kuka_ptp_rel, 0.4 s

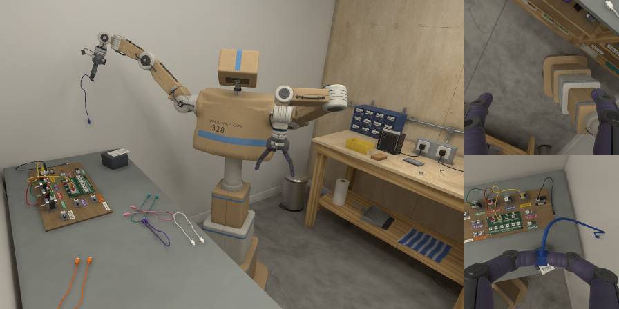R joints 9 137 -84 32 33 87 -96, 89 -811 522, 26 -29 -92, -75 -66 0, 10, tips 0 -13 129, 0 13 130. L joints 130 40 -105 123 -84 32 -99, 312 261 295, 0 0 -100, 0 -100 0, 126, tips 0 75 146, 0 -74 147. Torso joints 632. Base. Camera 1439 399 814, -89 -26 -38, -30 95 6

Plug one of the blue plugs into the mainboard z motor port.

R: PTP_REL {A1 0.17, A2 -0.71, A3 0.08, A4 -0.91, A5 -0.52, A6 0.38, A7 -0.55}
R: GRIP(0.0)
L: PTP_REL {A1 0.08, A2 -0.40, A3 0.25, A4 0.22, A5 0.09, A6 0.17, A7 0.65}
SET_base({forward -0.8, left -0.2, turn_left -0.13})
